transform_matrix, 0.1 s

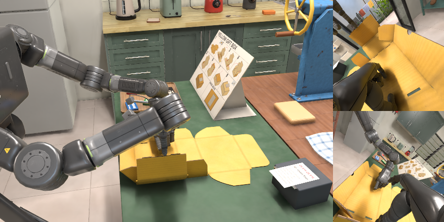R 548 -37 168, -4 24 -97, -10 97 24, 96, tips 16 -12 123, 24 105 124, 7 106 126, -10 40 66, -21 39 59. L 512 127 -1, 1 -1 -100, -22 97 -1, 28, tips 16 -17 107, 16 -76 108, 6 -44 74, -10 -40 66, -21 -39 59. Base. Camera 620 -810 688, -7 87 -49, 100 6 -3
right matrix: -0.994 -0.099 -0.040 0.548 -0.106 0.966 0.237 -0.037 0.015 0.240 -0.971 0.168; gripper: 0.096; thumb: 0.016 -0.012 0.123; index: 0.024 0.105 0.124; middle: 0.007 0.106 0.126; ring: -0.010 0.040 0.066; little: -0.021 0.039 0.059
left matrix: -0.975 -0.223 0.012 0.512 -0.223 0.975 -0.007 0.127 -0.010 -0.009 -1.000 -0.001; gripper: 0.028; thumb: 0.016 -0.017 0.107; index: 0.016 -0.076 0.108; middle: 0.006 -0.044 0.074; ring: -0.010 -0.040 0.066; little: -0.021 -0.039 0.059
base: 0.000 0.000 0.000

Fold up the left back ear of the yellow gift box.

right matrix: -0.996 -0.086 -0.039 0.547 -0.092 0.968 0.234 -0.035 0.018 0.237 -0.971 0.167; thumb: 0.015 -0.007 0.123; index: 0.024 0.101 0.125; middle: 0.007 0.104 0.125
left matrix: -0.974 -0.225 0.002 0.510 -0.225 0.974 0.000 0.130 -0.002 -0.001 -1.000 -0.008; gripper: 0.033; thumb: 0.015 -0.014 0.107; index: 0.015 -0.082 0.110; little: -0.021 -0.039 0.060
